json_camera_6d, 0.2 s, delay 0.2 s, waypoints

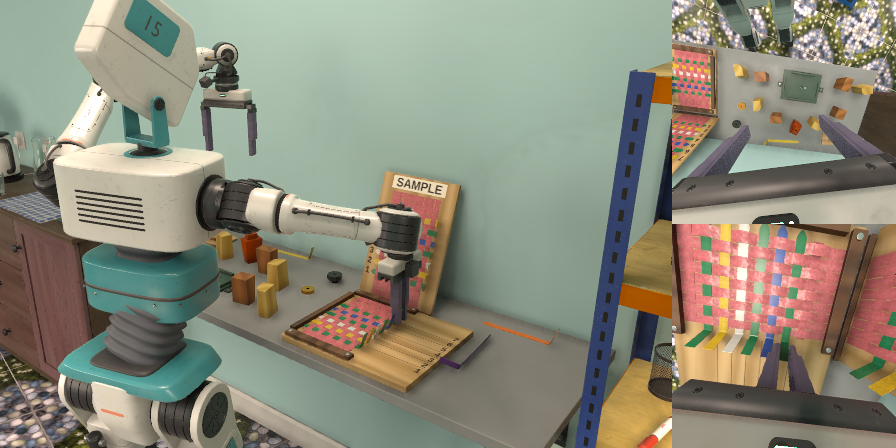R 160 234 1618, 2 94 33, 62 -27 73, 15. L -296 -211 1796, 0 94 34, -93 -12 36, 128. Base. Camera 816, -1 -94 -34
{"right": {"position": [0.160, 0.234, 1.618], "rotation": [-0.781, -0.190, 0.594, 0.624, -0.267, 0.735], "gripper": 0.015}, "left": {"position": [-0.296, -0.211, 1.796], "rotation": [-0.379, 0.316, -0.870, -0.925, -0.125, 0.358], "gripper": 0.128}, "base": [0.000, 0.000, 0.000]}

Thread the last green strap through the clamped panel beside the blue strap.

{"right": {"position": [0.158, 0.234, 1.620], "rotation": [-0.780, -0.182, 0.598, 0.625, -0.265, 0.734], "gripper": 0.010}, "left": {"position": [-0.296, -0.211, 1.796], "rotation": [-0.379, 0.316, -0.870, -0.925, -0.124, 0.358], "gripper": 0.128}, "base": [-0.001, 0.000, 0.000]}
